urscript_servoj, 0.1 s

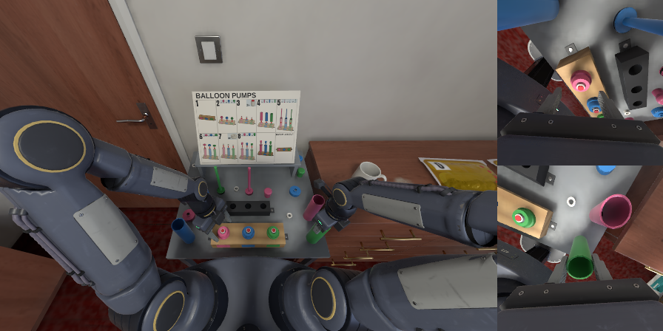R joints 3 1 -3 140 -31 41 -12, 265 -253 146, 0 0 -100, 50 -86 0, 44. L joints -18 26 -8 135 4 30 69, 272 95 103, -16 -29 -94, 86 -51 0, 70. Torso joints 516. Base. Camera 48 -1 744, 63 0 -78, 0 -100 0
servoj([0.0489, 0.0212, -0.0506, 2.4375, -0.5392, 0.7196, -0.2095]) # right
rq_move(152) # right
servoj([-0.3153, 0.4488, -0.1335, 2.3475, 0.0685, 0.5209, 1.1960]) # left
rq_move(92) # left
set_torso([0.516])
set_base([0.000, 0.000, 0.0000])

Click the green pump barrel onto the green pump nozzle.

servoj([-0.0289, -0.0598, 0.0288, 2.3953, -0.4560, 0.8775, -0.1627]) # right
rq_move(174) # right
servoj([-0.4028, 0.3194, -0.1791, 2.3373, -0.0390, 0.6610, 1.2349]) # left
